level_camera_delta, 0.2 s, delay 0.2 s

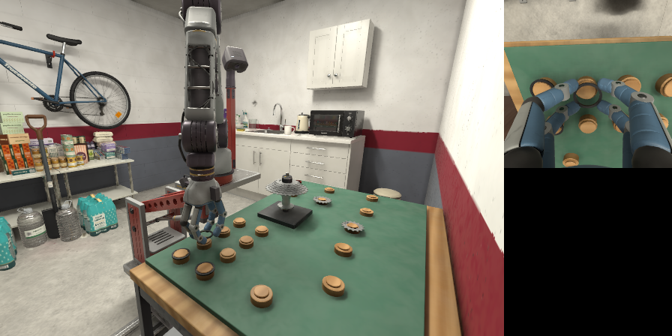R -120 309 534, 0 100 -1, 61 0 79, 26, tips 19 -20 146, 18 22 146, -18 21 146, -18 -21 146. Camera 359, 0 24 97, 100 -1 0

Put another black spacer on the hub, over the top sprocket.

R540459531500500500498t500501500i500499500m500498500r500501500
